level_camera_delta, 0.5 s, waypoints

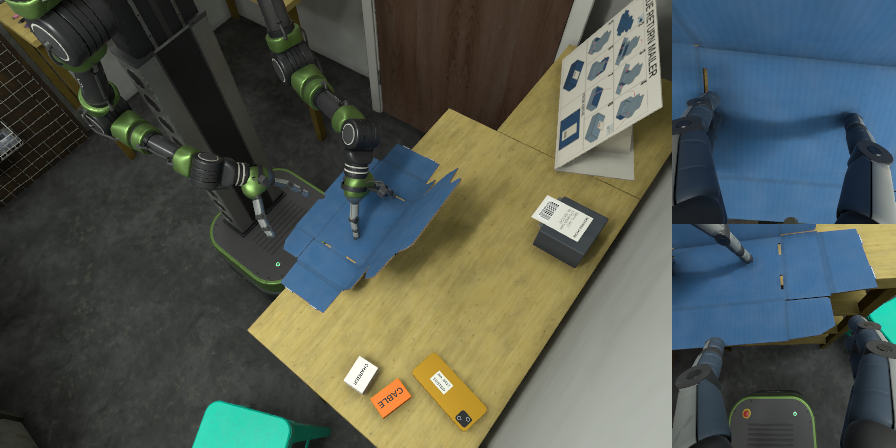R -277 1041 654, 58 69 -44, -61 0 -79, 126, tips 0 -75 145, 12 74 147, -12 74 147. L -53 1076 652, 23 96 -15, -61 2 -79, 126, tips 0 75 145, 12 -74 147, -12 -75 146. Base. Camera 1913, -12 86 50, 99 14 0

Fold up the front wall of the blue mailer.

R521558499490500488500t500501500i500499500m500500499 L500507500501500500500t500499500m500504502 B500500500
